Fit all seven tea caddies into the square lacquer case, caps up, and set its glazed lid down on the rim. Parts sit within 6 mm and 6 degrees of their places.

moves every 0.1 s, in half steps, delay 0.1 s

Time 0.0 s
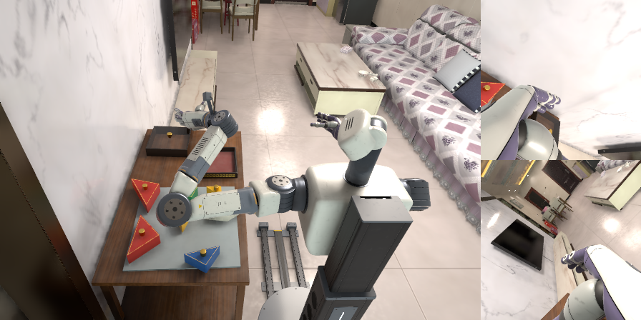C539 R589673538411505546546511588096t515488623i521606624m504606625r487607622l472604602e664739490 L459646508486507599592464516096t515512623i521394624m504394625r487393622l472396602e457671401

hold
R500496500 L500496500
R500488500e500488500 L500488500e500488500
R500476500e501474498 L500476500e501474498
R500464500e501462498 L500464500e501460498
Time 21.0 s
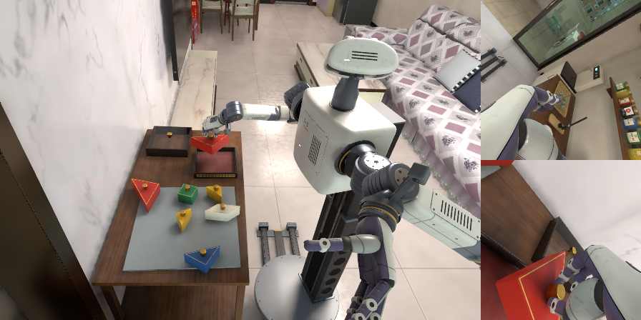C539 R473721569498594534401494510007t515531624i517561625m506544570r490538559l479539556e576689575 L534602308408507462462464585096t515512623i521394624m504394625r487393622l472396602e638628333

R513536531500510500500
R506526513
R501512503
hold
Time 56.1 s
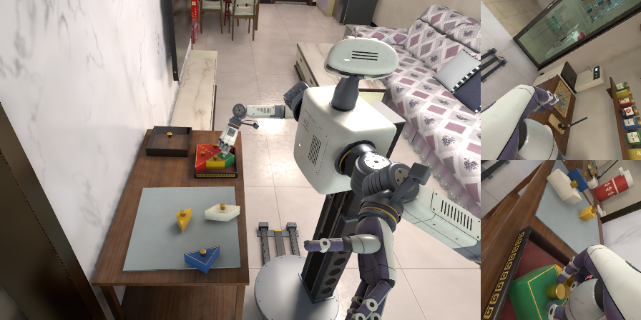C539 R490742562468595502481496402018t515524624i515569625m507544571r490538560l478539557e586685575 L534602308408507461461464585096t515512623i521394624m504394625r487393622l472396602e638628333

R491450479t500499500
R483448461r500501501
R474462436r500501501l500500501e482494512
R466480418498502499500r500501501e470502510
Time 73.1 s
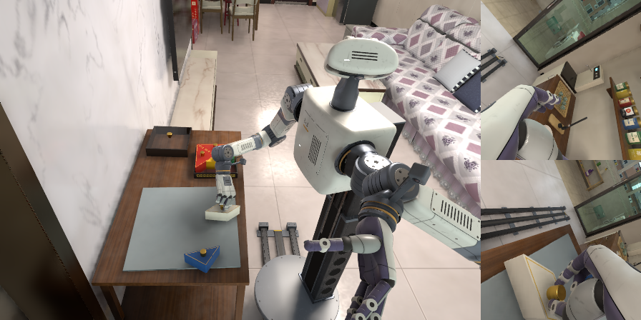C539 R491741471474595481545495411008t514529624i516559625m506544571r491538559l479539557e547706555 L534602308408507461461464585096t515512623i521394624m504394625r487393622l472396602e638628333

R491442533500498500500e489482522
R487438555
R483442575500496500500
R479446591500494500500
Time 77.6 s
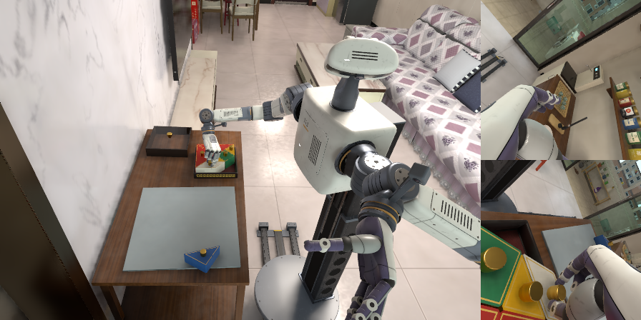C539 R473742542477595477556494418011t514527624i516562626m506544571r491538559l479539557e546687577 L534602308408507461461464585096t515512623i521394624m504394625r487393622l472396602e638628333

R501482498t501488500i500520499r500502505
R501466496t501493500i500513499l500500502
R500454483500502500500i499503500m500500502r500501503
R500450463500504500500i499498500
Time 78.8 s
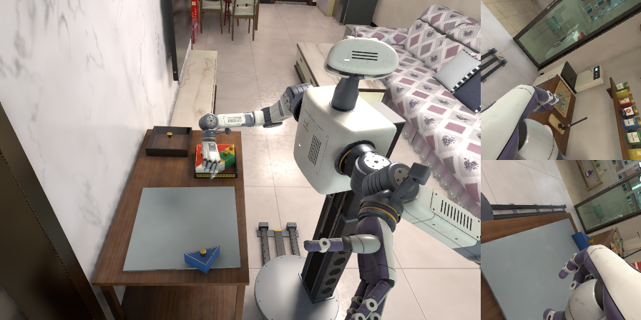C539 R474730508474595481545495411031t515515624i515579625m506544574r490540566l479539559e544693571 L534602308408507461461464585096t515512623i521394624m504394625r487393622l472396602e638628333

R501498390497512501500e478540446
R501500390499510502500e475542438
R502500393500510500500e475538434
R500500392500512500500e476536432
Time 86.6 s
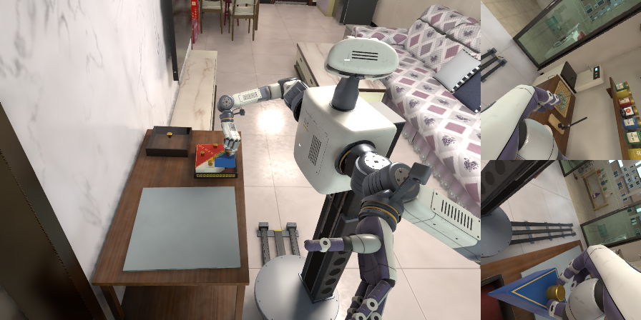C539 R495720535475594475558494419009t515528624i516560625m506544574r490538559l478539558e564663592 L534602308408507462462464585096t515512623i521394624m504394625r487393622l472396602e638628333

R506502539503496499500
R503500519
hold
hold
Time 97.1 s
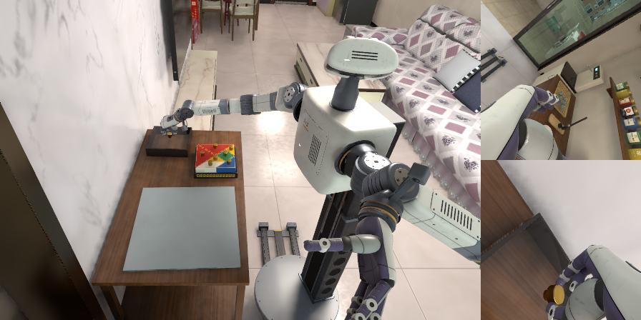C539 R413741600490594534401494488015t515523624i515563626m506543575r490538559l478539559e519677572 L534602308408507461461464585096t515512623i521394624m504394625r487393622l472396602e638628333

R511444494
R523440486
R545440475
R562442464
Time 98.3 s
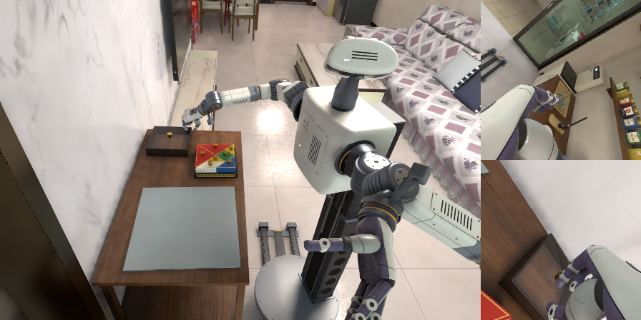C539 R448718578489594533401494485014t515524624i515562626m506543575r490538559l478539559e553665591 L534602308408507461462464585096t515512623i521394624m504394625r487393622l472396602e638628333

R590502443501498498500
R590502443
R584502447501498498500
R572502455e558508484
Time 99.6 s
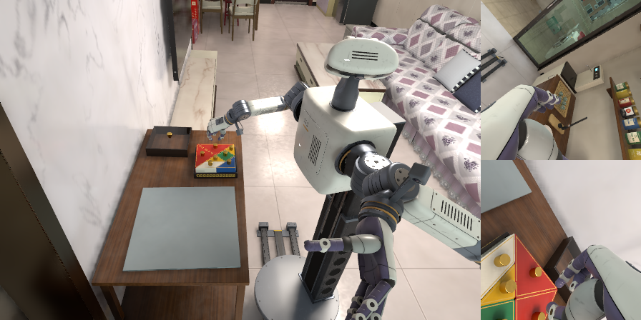C539 R477719560489594533402495482014t515524624i515562626m506543575r490538559l478539559e581674584 L534602308408507461461464585096t515512623i521394624m504394625r487393622l472396602e638628333

R468500520
R448500533500502500500r500500502
R426500546r500500502
R410500557500502500500r500500502
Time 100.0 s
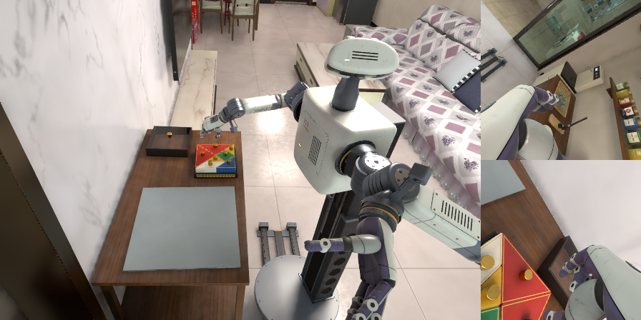C539 R469718565489594533402495483035t515513625i515581626m506543575r490540564l479539560e576673586 L534602308408507461462464585096t515512623i521394624m504394625r487393622l472396602e638628333

R405500561500502500500e418472521
R405500561r500501501e417464519
R405500559499502502500e416458516
R408500558499504502500
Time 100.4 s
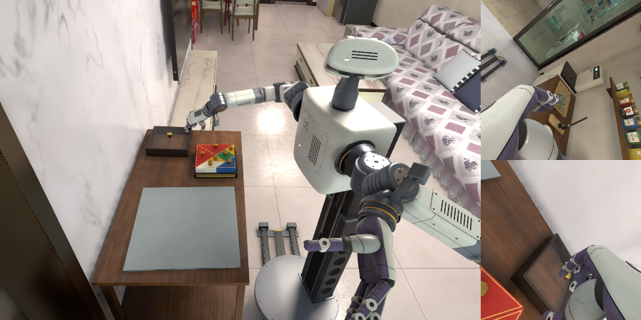C539 R449719578490594533401495484035t515512625i515581626m506543575r490540566l479539560e558667590 L534602308408507461461464585096t515512623i521394624m504394625r487393622l472396602e638628333

R416500553
R425498547
R430500545501502503500
R435498545e446522478
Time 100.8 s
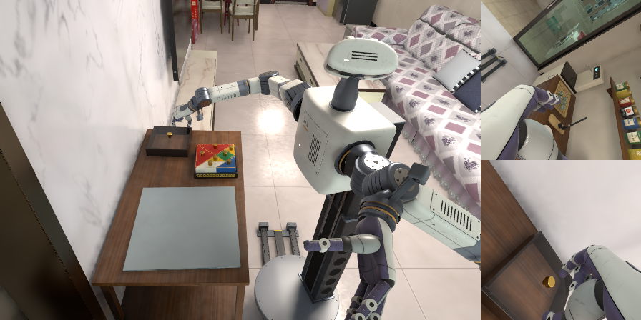C539 R431719589490594533401495486035t515512625i515581626m506543575r490540566l479539560e541657591 L534602308408507461461464585096t515512623i521394624m504394625r487393622l472396602e638628332

R435498543e450562463
R436500537500502500500e448572451
R440502532e441552453
R454502524
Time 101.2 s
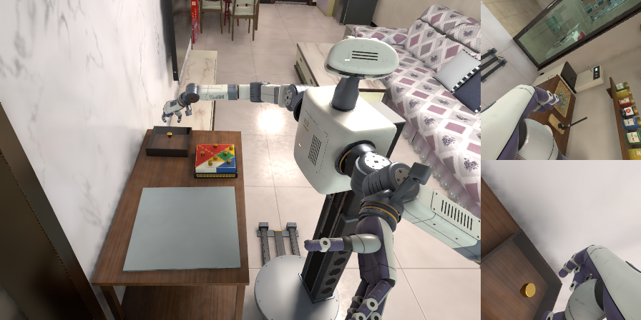C539 R418718598491594533401494488035t515512625i515581626m506543575r490540566l479539560e529666584 L534602308408507461461464585096t515512623i521394624m504394625r487393622l472396602e638628333

R473500513
R491502505
R499506502
R500516500
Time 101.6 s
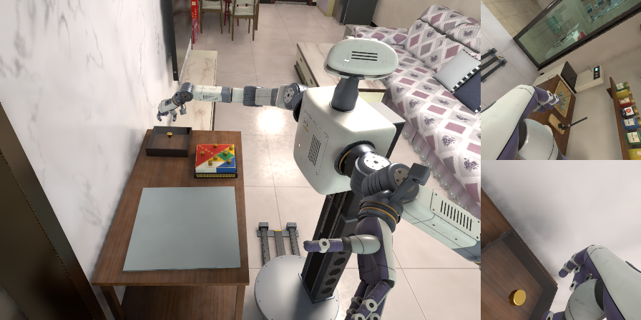C539 R413719600491594534401495488035t515512625i515581626m506543575r490540566l479539560e522670579 L534602308408507461461464585096t515512623i521394624m504394625r487393622l472396602e638628332

R500530500
R500544500
R500554500
R498554499
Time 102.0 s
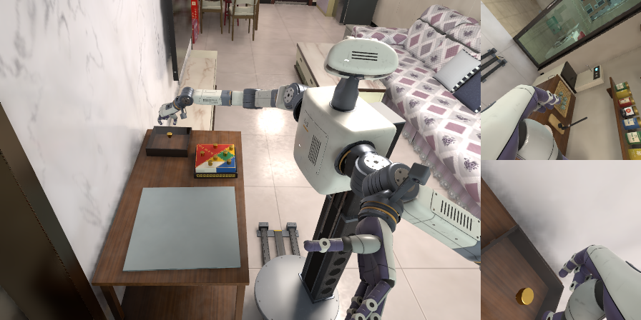C539 R413726600491594534401494488035t515512625i515581626m506543575r490540566l479539560e522672578 L534602308408507461461464585096t515512623i521394624m504394625r487393622l472396602e638628332

R500546500
R500534500
R500520500
hold
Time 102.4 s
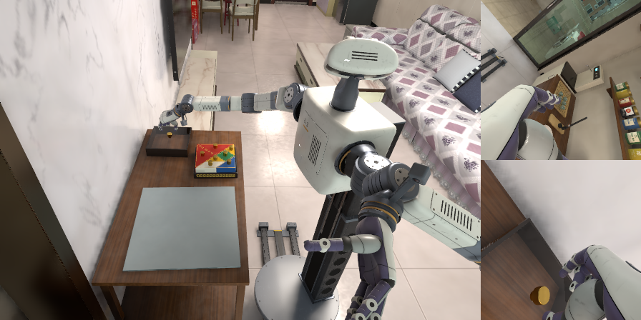C539 R412735600491594534401494488035t515512625i515581626m506543575r490540566l479539560e520676574 L534602308408507461461464585096t515512623i521394624m504394625r487393622l472396602e638628332

hold
R502500501
hold
hold
R499504502t500505500i500495500
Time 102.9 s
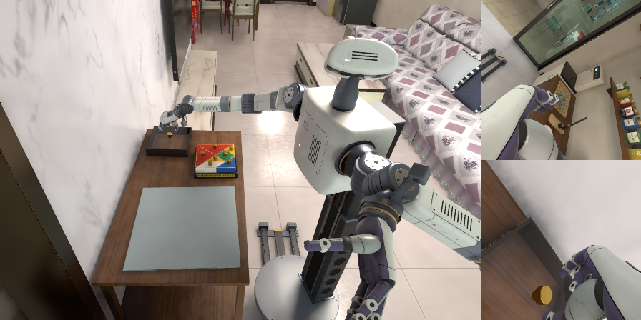C539 R413735600490594534401494488035t515512625i515581626m506543575r490540566l479539560e520677574 L534602308408507461461464585096t515512623i521394624m504394625r487393622l472396602e638628332

R499508502
R500516500i500495500
R499524502t500504500i500494500
R501528503t500505500i500494500
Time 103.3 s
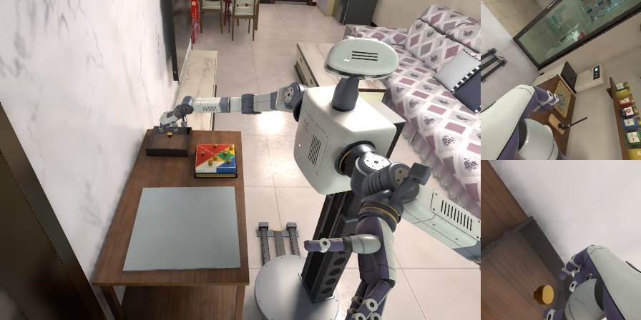C539 R413737600490594534401494488029t515516625i515576626m506543575r490540566l479539560e520677573 L534602308408507461461464585096t515512623i521394624m504394625r487393622l472396602e638628332

R500528500i500494500
R501522498t500505500i500494500
R500512500t500505500i500494500
Rt500506500i500494500
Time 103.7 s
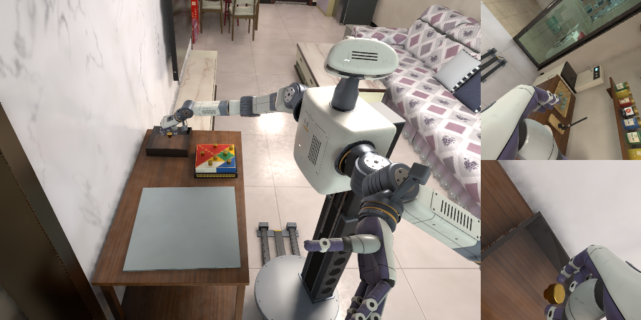C539 R413743601491594534401494488020t515521625i516570626m506543574r490540566l479539560e518679571 L534602308408507461461464585096t515512623i521394624m504394625r487393622l472396602e638628332

R500502500t500506500i500494500
Rt500501499i500493499
Rt500503499i500497499
Rt501515496i502487496m500500498r500500499l500500498
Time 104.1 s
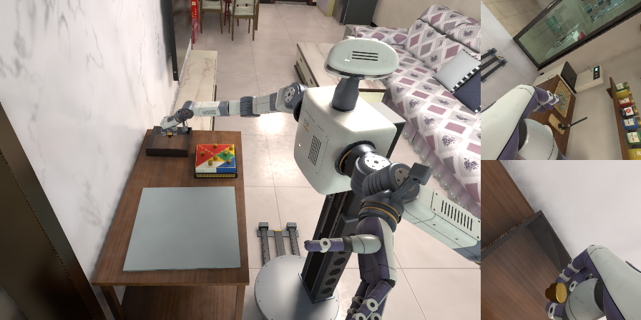C539 R413743601490594534401494488014t515524625i515564626m506543574r490540566l479539560e518679571 L534602308408507461462464585096t515512623i521394624m504394625r487393622l472396602e638628332

Rt503527492i504477491m500500497r500500497l501500497
Rt504534487i506470486m500500497
Ri505470486m500500497r500500497l501501497
Rt503532488m500500497r500500497
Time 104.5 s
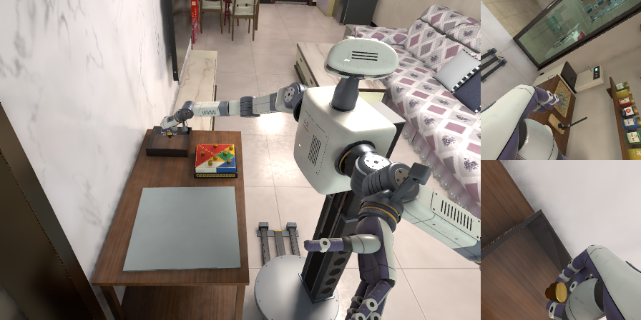C539 R413743601491594534401494488012t515526624i516562625m506543572r490540563l479539557e518679571 L534602308408507461462464585096t515512623i521394624m504394625r487393622l472396602e638628332

Rm500500497l500500498
Rm500500497r500497497l500500498
hold
hold
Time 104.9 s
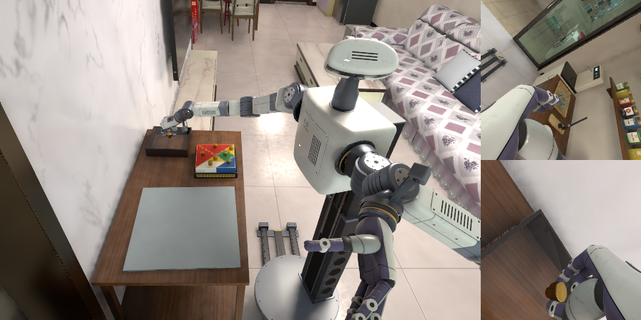C539 R413743601491594534401494488011t515527624i516563625m506544568r490539560l479539554e518679571 L534602308408507461461464585096t515512623i521394624m504394625r487393622l472396602e638628332

hold
hold
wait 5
R500496500
R500488500
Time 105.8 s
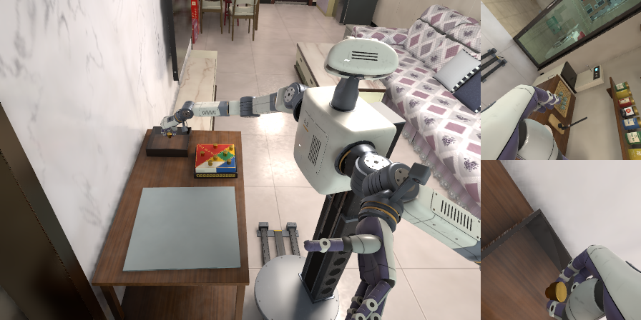C539 R413743601490594534401494488011t515527624i516563625m506544567r490537559l479539554e518679571 L534602308408507461461464585096t515512623i521394624m504394625r487393622l472396602e638628332

R500472500
R503454499499500502500
R511438494
R523434486
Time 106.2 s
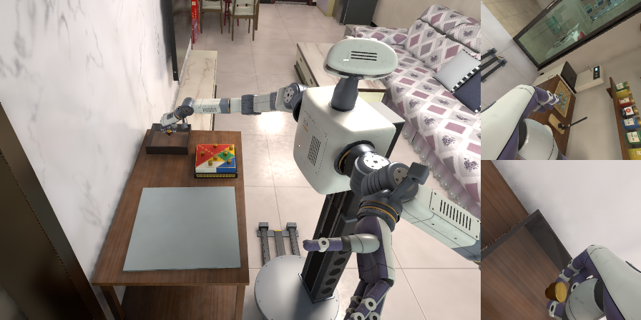C539 R413737600490594533401494488011t515527624i516562625m506544567r490537559l479539554e520678573 L533602308408507461461464585096t515512623i521394624m504394625r487393622l472396602e638628332

R545434475
R564438463
R576448451499498497500e576464546
R581458444e579488529
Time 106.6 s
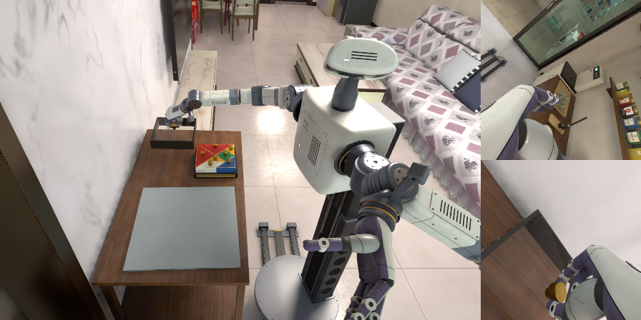C539 R421726596490594534401493488011t515527624i516562625m506544567r490537559l479539554e532670584 L533602308408507462462464585096t515512623i521394624m504394625r487393622l472396602e638628333

R587472444500498500500e581506518
R589486445
R591494446
R593498447499500497500
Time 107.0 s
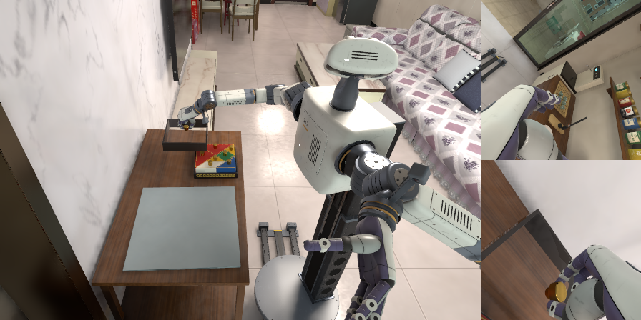C539 R441719583489594534401493486011t515527624i516562625m506544567r490537559l479539554e549670588 L534602308408507461461464585096t515512623i521394624m504394625r487393622l472396602e638628333

R593498447501498498500
R591498444
R591500444
R589500445499500497500
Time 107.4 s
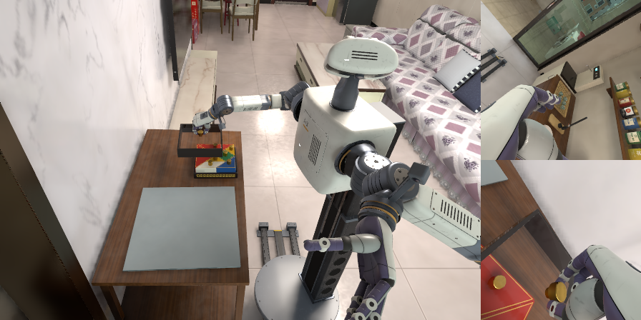C539 R461719571489593534401494485011t515527624i516562625m506544567r490537559l479539554e566676585 L534602308408507461461464585096t515512623i521394624m504394625r487393622l472396602e638628333

R576500455
R560500464
R539500477
R520500489500498500500
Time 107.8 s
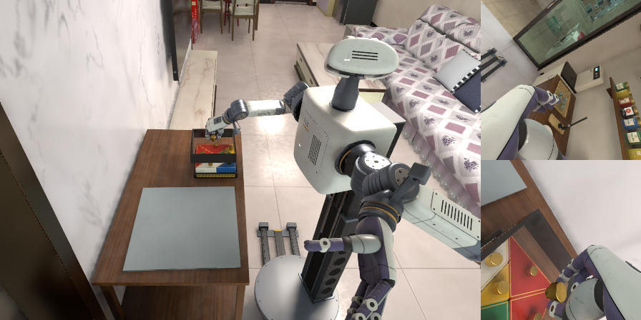C539 R476719562490594534401494485011t515527624i516562625m506544567r490537559l479539554e580680581 L534602308408507461461464585096t515512623i521394624m504394625r487393622l472396602e638628333

R507500494
hold
hold
R500498500
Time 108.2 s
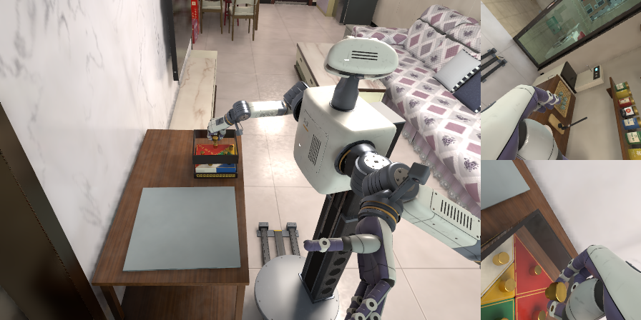C539 R477719561489594533401494484011t515527624i516562625m506544567r490537559l479539554e583680580 L534602308408507461461464585096t515512623i521394624m504394625r487393622l472396602e638628333

hold
R502502501500502500500
R502508501
R502520501498502499500
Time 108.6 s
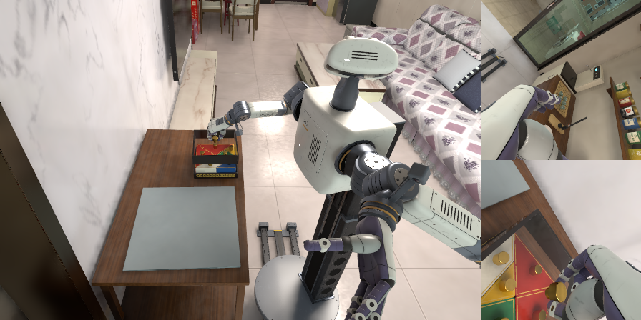C539 R477720561490594534401494485011t515527624i516562625m506544567r490537559l479539554e583680580 L534602308408507461461464585096t515512623i521394624m504394625r487393622l472396602e638628333

R501530503498502499500
R501534503
R502532501
R501524498
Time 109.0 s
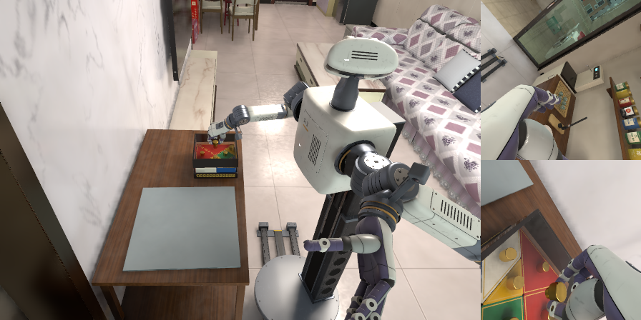C539 R478726562490594533401495486011t515527624i516562625m506544567r490537559l479539554e584682578 L534602308408507461461464585096t515512623i521394624m504394625r487393622l472396602e638628333

R501520498e501504496
R501516498e501504496
R501516498e501504496
R500514500e502506494
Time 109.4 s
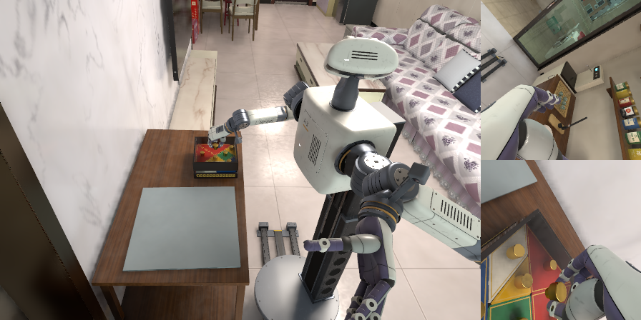C539 R478731562490594533401495486011t515527624i516562625m506544567r490537559l479539554e584684577 L534602308408507461461464585096t515512623i521394624m504394625r487393622l472396602e638628333

R500514500e501506496
R500512500e501504498
R501506498e501502498
Re501500498
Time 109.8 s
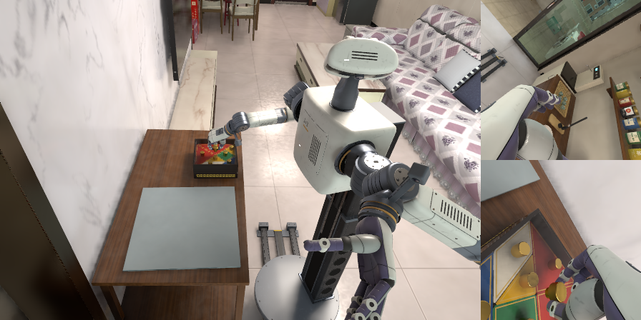C539 R478734562490594533401495486011t515527624i516562625m506544567r490537559l479539554e584685576 L534602308408507461461464585096t515512623i521394624m504394625r487393622l472396602e638628333

hold
hold
R500498500t503526491i504475490
Rt501510498i501490497
Rt500499500i500501500
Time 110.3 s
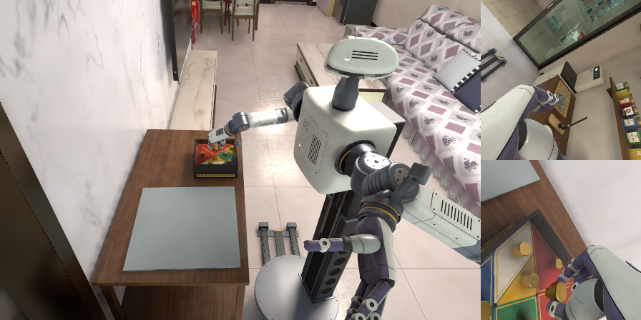C539 R478734562490594533401495486011t515527624i515563625m506544567r490537559l479539554e585685575 L534602308408507461461464585096t515512623i521394624m504394625r487393622l472396602e638628333

Rt500497500i500503500
Rt500496500i500505500
Rt500486499i500516499m500500502r500500502l500500502
R500496500t500477500i500526500m500501503r500502505
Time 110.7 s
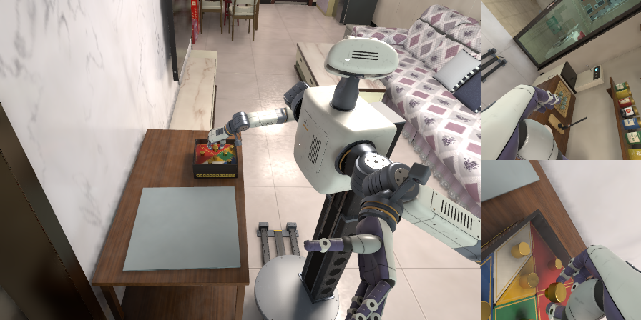C539 R478734562490594533401495486018t515523625i515567626m506544567r490537559l479539554e584685575 L534602308408507461461464585096t515512623i521394624m504394625r487393622l472396602e638628333

R500490500t501482500i500521500m500500505
R500470500m500500505r500501502l500500502
R502450501t500498500r500500502
R503434499r500500502l500500502
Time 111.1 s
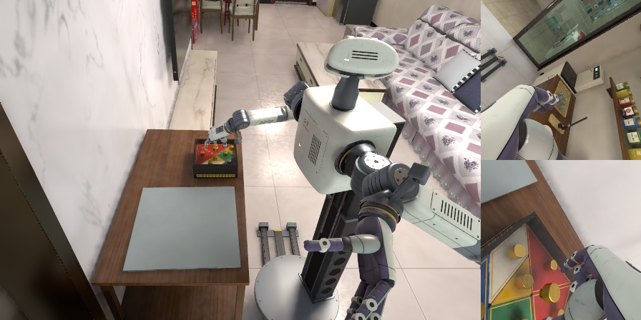C539 R478730562490594533401495486049t515503625i515590626m506544573r490539563l479539556e584684576 L534602308408507461461464585096t515512623i521394624m504394625r487393622l472396602e638628333

R506426496l500500502
R512424492r500501501
R518428488e503478514
R522444487l501500501e507482509
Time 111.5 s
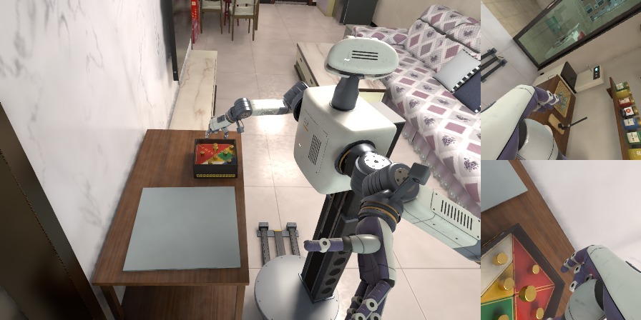C539 R479714560490594533401494486049t515503625i515591626m506544574r490539566l478539559e584679580 L534602308408507461461464585096t515512623i521394624m504394625r487393622l472396602e638628333

R520462489e509488506
R514480493e506496500
R506492496e504500500
Re502500501
